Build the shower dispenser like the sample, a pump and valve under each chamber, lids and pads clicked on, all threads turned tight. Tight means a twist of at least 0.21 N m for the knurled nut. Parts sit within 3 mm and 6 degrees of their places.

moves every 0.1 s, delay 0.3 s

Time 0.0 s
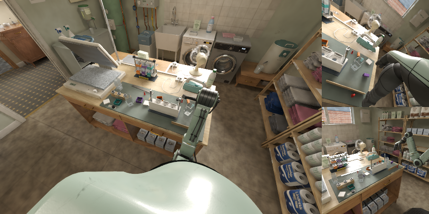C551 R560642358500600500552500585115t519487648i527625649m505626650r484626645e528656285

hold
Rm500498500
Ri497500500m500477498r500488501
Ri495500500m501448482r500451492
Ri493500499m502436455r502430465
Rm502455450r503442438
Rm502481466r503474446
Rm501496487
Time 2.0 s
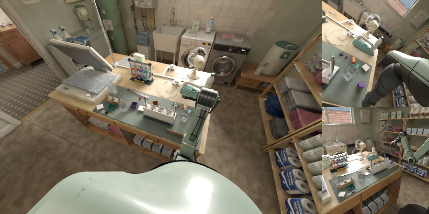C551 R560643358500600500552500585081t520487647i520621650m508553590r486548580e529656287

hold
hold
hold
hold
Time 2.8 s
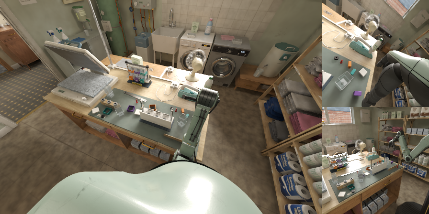C551 R560643358500600500552500585081t520487647i520621650m508553590r486548580e528656285

R494523527500489500500t500511500i500491500
R493530533500487500500t500510500i500490500
R492535537501485500500t500510500i500490500
R491537539501484500500t500510500i500495500
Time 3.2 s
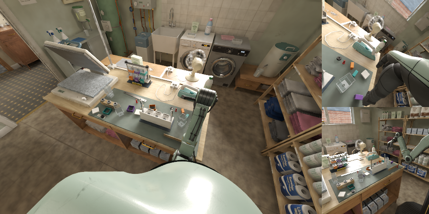C551 R558648366500600499543500590067t520496649i520612650m508553590r486548580e527656286

R490539539501484500500t500504500i500497500
R491541538502485500500t500504500
R492542536502486500500t500504500i500495500r500500499
R493540530501488500500t500518499i501481499m500500497r500500497
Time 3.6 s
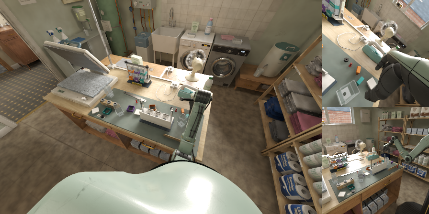C551 R554664382500600498521502598050t520509649i520602650m508553590r486548580e527655288

R494538525501490500500t500501500i499500500m500500499r501500500
R495532519502492500500t500497500m500500501r500500501
R497527514502494500500i499510500
R498520509m500500501
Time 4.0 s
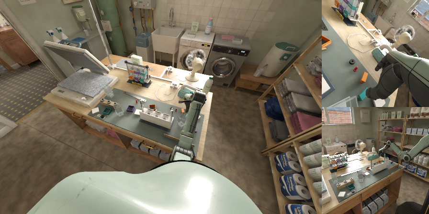C551 R551680395500600498503502600039t520515649i520594650m508553589r486548579e527653290

R499514505501499500500
R500507502501499500500
hold
hold
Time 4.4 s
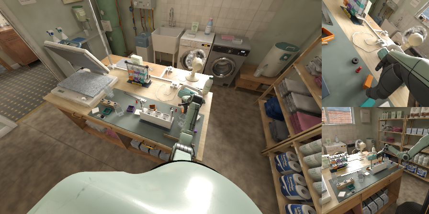C551 R549693402500600499494501600045t520513649i519600650m508553590r486548580e527652293

hold
hold
R500506498500499500500t499504500i500496500
R500512496t499506500i500495500
R501514496t500505500i500495500
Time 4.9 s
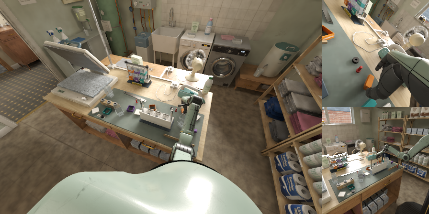C551 R549694402500600500493500600045t520512649i519600650m508553590r486548580e527652293

R500512499t500504500i500495500
R500509500t500504500i500495500
R500507500t500504500i500495500
Rt500504500i500495500
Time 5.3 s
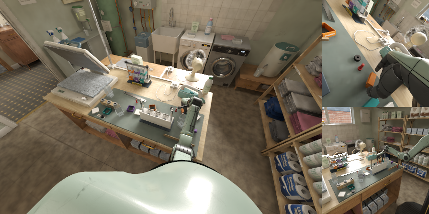C551 R550699401500600500492500600037t519518649i519595650m508553590r486548580e527653292

Rt500504500i500495500
Rt500504500i500495500
Rt500504500i500495500
Rt501504500i501495500
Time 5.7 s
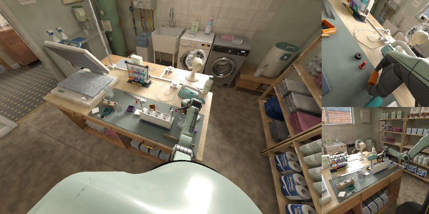C551 R550701401500600500492500600030t519522649i519589650m508552590r486548580e527653291

Rt501504499i501495499
Rt502516496i502484496m500500497r500500497
Rt503528493i504473492m500500496r500500496
R500497500t503531491i505470490
